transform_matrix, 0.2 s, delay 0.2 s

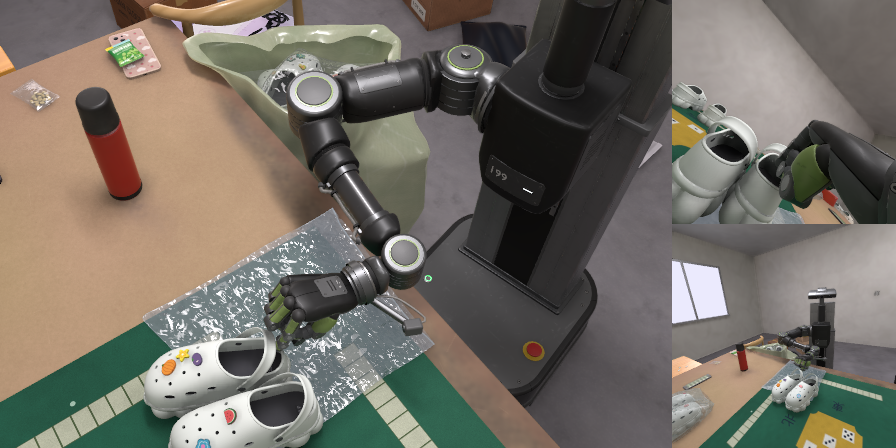R 589 -91 102, 71 -23 -66, 59 -32 74, 0, tips 23 45 76, 21 51 109, 6 50 71, -12 46 64, -27 44 58. Camera 878 260 982, -46 -39 -80, -65 76 1
matrix: 0.382 0.589 0.712 0.589 0.919 -0.319 -0.230 -0.091 0.092 0.743 -0.663 0.102; gripper: 0.000; thumb: 0.023 0.045 0.076; index: 0.021 0.051 0.109; middle: 0.006 0.050 0.071; ring: -0.012 0.046 0.064; little: -0.027 0.044 0.058

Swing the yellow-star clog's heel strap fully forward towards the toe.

matrix: 0.396 0.675 0.622 0.613 0.912 -0.369 -0.180 -0.112 0.108 0.639 -0.762 0.126; thumb: 0.023 0.046 0.077; index: 0.020 0.053 0.110; little: -0.027 0.044 0.059
